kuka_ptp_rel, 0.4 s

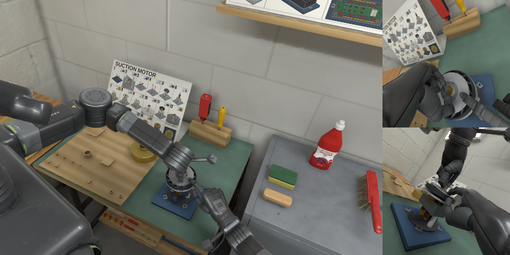R joints 76 49 -119 89 -135 -40 -152, 468 -105 75, 24 70 -67, 31 60 74, 0, tips 33 78 95, 30 118 116, 6 40 64, -10 37 58, -22 37 55. L joints 87 4 -98 89 56 -104 126, 474 -17 129, 0 0 -100, -75 -66 0, 10, tips 17 -29 106, 18 -65 108, 7 -43 74, -10 -40 66, -22 -39 60. Torso joints 319. Base. Camera -24 -387 868, 63 43 -64, 61 -79 7

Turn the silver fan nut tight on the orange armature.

R: PTP_REL {A1 0.02, A2 -0.07, A3 0.01, A4 0.00, A5 0.03, A6 0.09, A7 0.01}
R: SET_index({index_x -1.1, index_y -4.2, index_z 2.5})
L: PTP_REL {A1 1.58, A2 6.00, A3 -2.01, A4 8.19, A5 -5.13, A6 11.33, A7 -15.18}
L: GRIP(9.9)
